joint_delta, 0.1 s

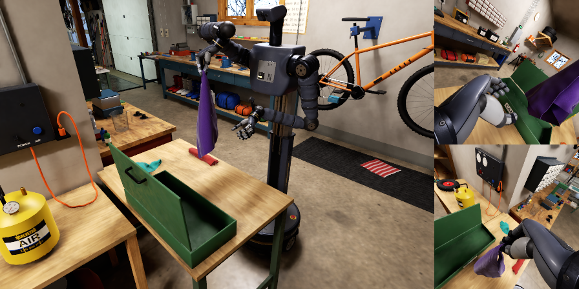R joints 122 8 -97 80 84 -105 137, 581 -16 653, 29 19 -94, 42 -90 -5, 0, tips 16 42 125, 23 52 126, 4 49 125, -13 47 122, -28 49 109. L joints -11 10 -49 120 -71 -72 145, 435 67 332, 88 -34 -33, -37 -93 -4, 52, tips 15 -14 125, 21 -81 125, 4 -80 125, -13 -81 121, -28 -83 110. Torso joints 937. Base. Camera 1371 953 926, -59 -66 -46, -74 68 -2

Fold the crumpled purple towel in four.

R517477489469521496502500t503532483i496480491m501492496r500501500l500501500 L500465493483445474533499t500499500i500501500m500500500l500501500 B500500500
